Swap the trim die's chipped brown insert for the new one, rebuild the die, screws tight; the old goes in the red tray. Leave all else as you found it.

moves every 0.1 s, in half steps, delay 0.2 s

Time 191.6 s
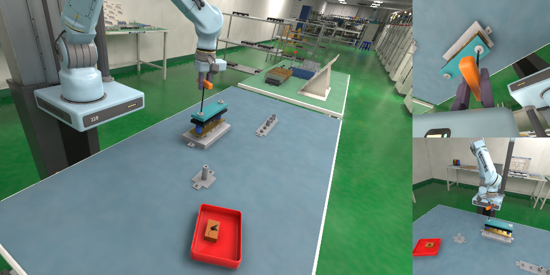C531 R506564439501600500411501454017e437470430

R500510504502554500500
R500510502500536500500
R500510502
hold
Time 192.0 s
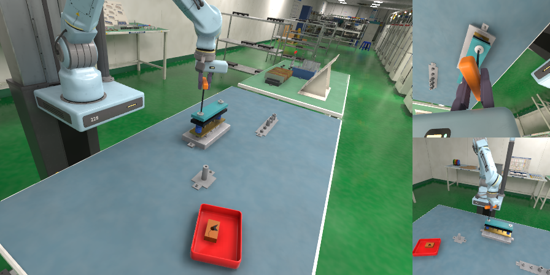C531 R506564440501600500400501495017e437469434

hold
R502502500
R502494500500494502500e499504490
R502494498500462502500
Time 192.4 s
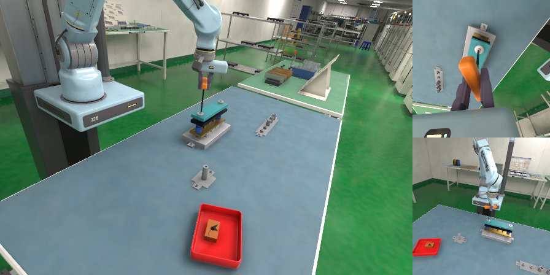C531 R505564440502600500400502501017e437469435

R501496494500428500500
R503500494500410500500
R504500496500408500500
R504500496500408500500
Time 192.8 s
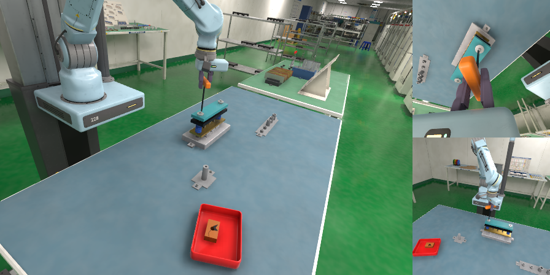C531 R506563439501600500406501465017e437470431

R504500496500412500500
R502500498500446500500
R502500500500480500500
hold
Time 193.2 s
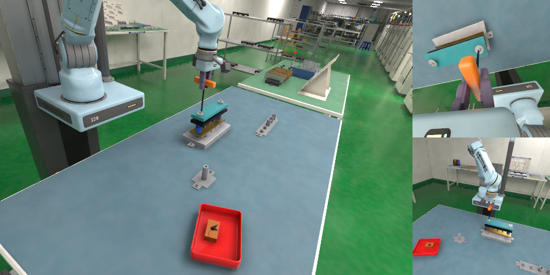C531 R507563438501600501446501416017e436473425

hold
hold
hold
R498500498500500502500
R496500496
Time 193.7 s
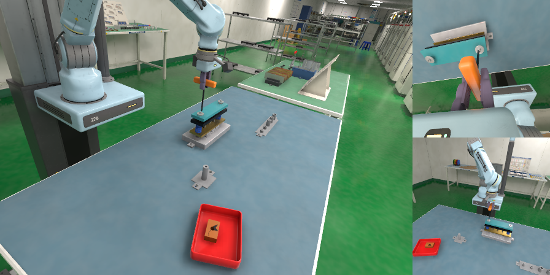C531 R507563438501600501449501414017e437473424

R498506498
R498512500502500500500
R500510500
hold
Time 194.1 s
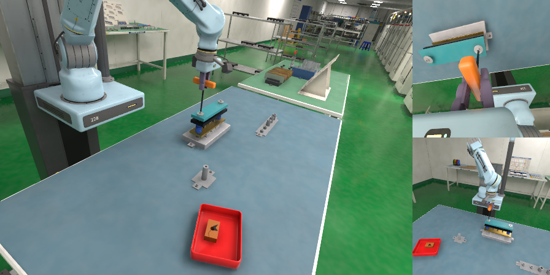C531 R506564438500600501449501414017e437473424

hold
R498502502500544500500
R496502504500590500500
R497502506500606500500
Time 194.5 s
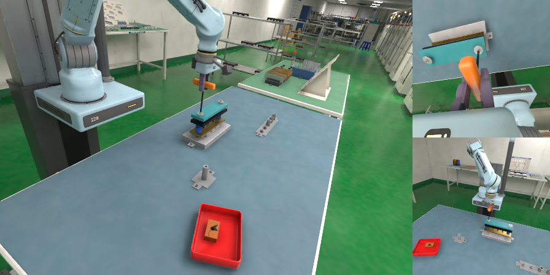C531 R506565438500600502445501416017e437474423

R497502506500606500500
R499502506500606498500
R501502506498608498500
R503502506498608500500
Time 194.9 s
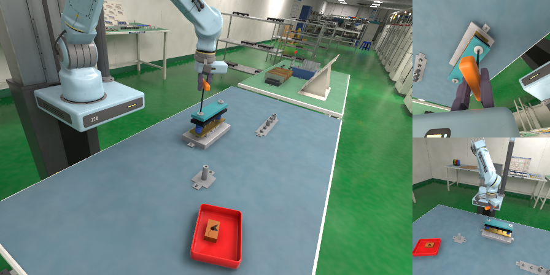C531 R505565439501600502402501480017e437471430

R503502506500608500500
R504502504500608498500
R506502503498608500500
R506502503498610500500
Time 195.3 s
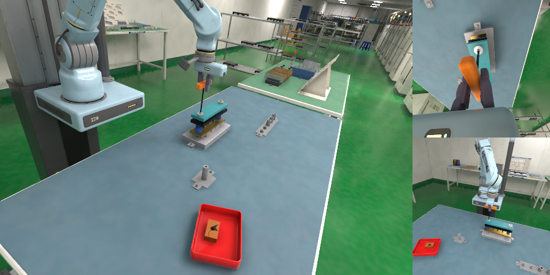C531 R506565441501600501418501557017e438468438

R506502501498612500500
R508502499498610500500
R508502497498612502500
R508502495498614500500
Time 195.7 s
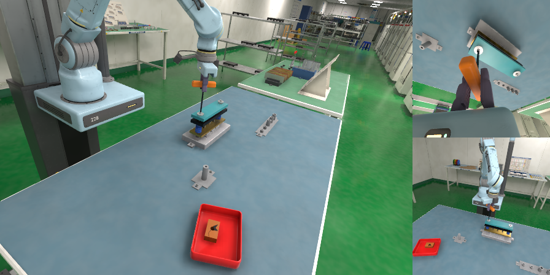C531 R507565442501600500486500599017e440467445

R505502493498616500500
R505502491498614500500
R503502492498614502500
R503502490498616502500
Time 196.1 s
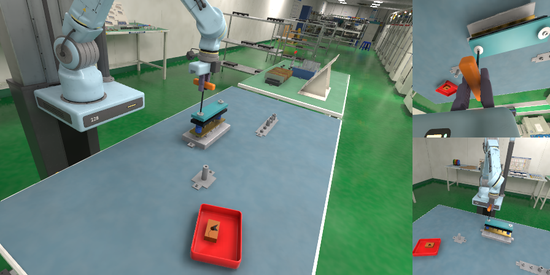C531 R509565441501600500565500576017e442467452

R501502490498618502500
R497502488498618502500e510504521
R495502491498620500500
R495502491500620502500
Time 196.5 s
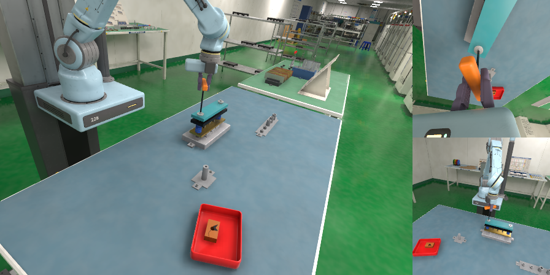C531 R509565440499600500600501499017e445468458

R493502493500620502500
R491502493500618502500
R493496495498584500500
R496488498
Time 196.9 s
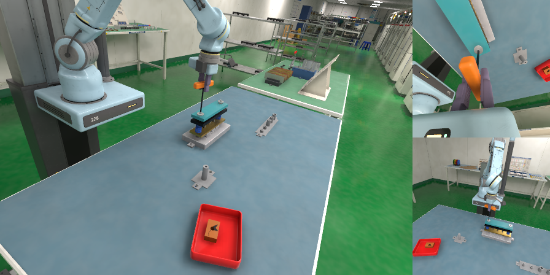C531 R509565438499600501561501421017e447468463

R500484500500472502500
R502488502500418502500
R506498503500390502500
R505502508500380502500
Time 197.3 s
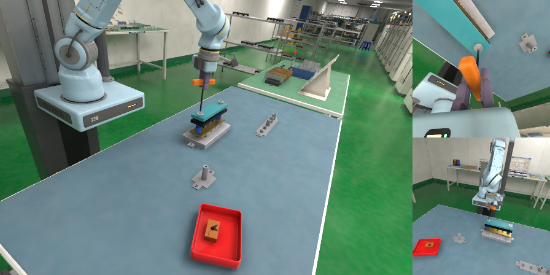C531 R508563438499600501555501416017e446468465

R503500508500382500500
R501500508500382500500
R499500508500384502500
R499500508498382502500
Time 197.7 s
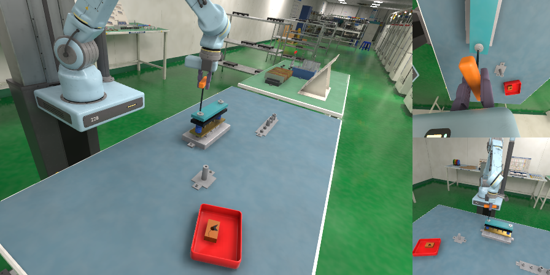C531 R509563439499600500599501490017e445467459

R497500506498384500500
R495500507500384500500
R494500505500388500500
R494500503500388500500
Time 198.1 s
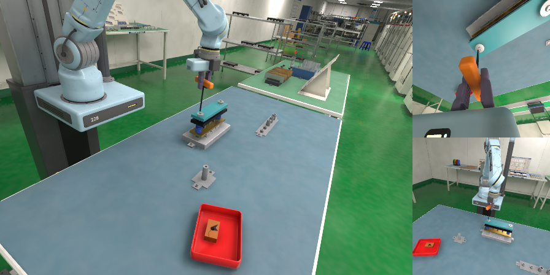C531 R508563441500600498571502570017e443467454

R492500501500388500500
R492500501500388500500
R494500499500388500500
R494500497498390500500
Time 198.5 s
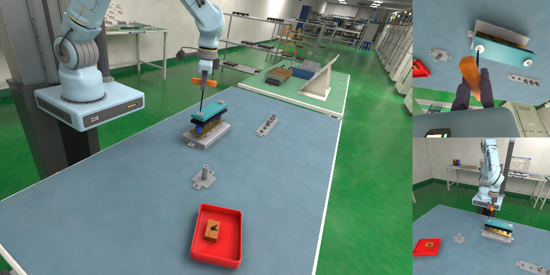C531 R507563441501600499494501600017e440466448

R494500497498392500500
R496500496500392500500
R497500494500392502500
R497500492500392502500
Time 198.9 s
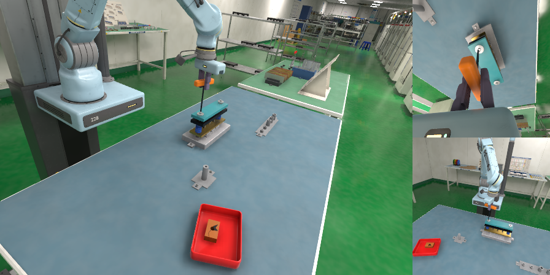C531 R506563441502600499423502563017e438466442

R499500492500392500500
R501500492500392500500
R501500494500392500500
R504500496500392500500e499520456
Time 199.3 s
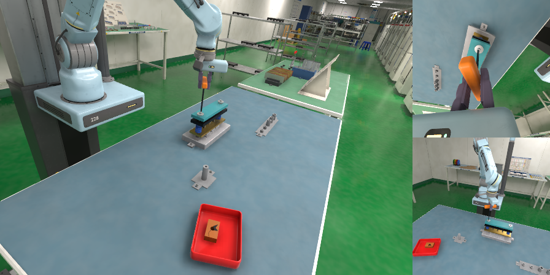C531 R505563439501600501401501488017e437468435

R504500496500392500500
R504502496500414502500
R502502498500456500500
R502504500500488500500
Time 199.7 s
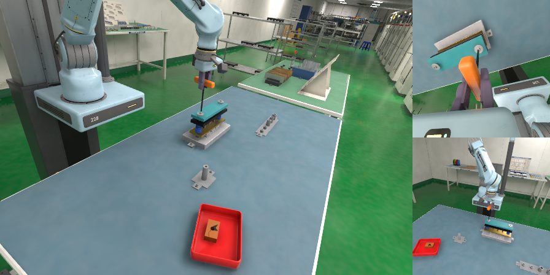C531 R506563438500600501440501420017e436472426

R500510500
R500514500
hold
hold
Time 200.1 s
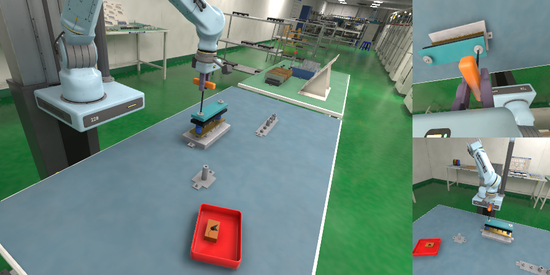C531 R506565438500600501449501414017e437473424

hold
R498504502500544500500
R496504504500590500500
R497504506500608500500
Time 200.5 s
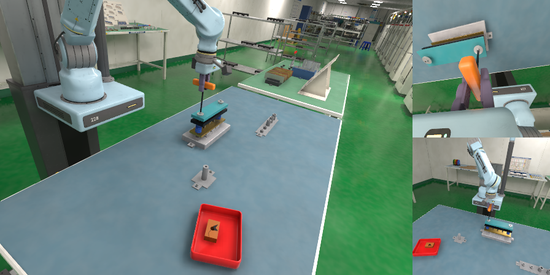C531 R506565438500600501446501416017e437474424

R497504506500610498500
R499504506500610498500
R501502506500610500500
R503502506500610500500
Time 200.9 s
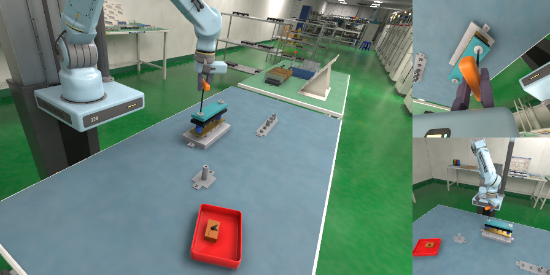C531 R505565439501600502402501479017e437470431

R503502506498610500500
R504502504498610500500
R504502504498610500500
R506502501498612500500
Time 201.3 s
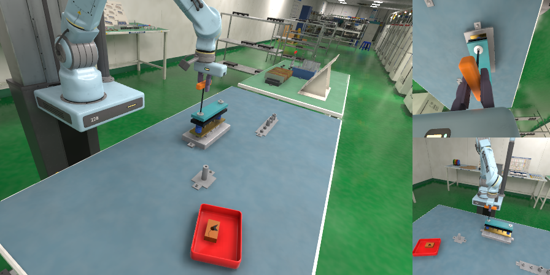C531 R506565441501600501417501556017e438468438

R506502499498610500500
R506502499498612500500
R506502497498614500500
R506502495498616502500
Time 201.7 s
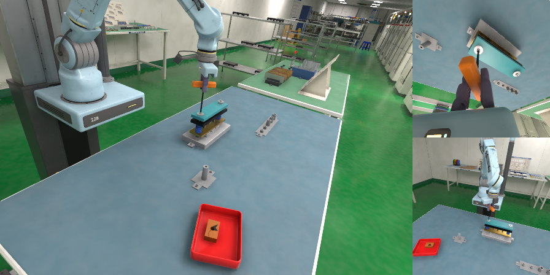C531 R507565442502600500485500599017e440467446

R505502493500614502500
R503502494500614502500
R503502492498616502500
R501502492498616502500
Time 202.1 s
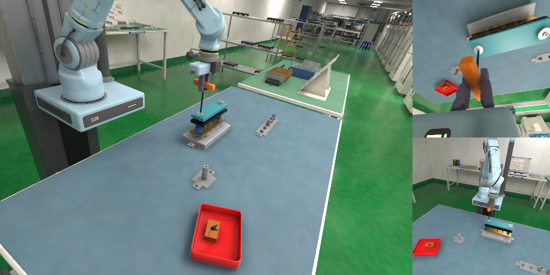C531 R509565441501600500565499576017e442467452

R499502490500620502500
R497502490500620502500
R497502490500620502500
R495502491500620502500
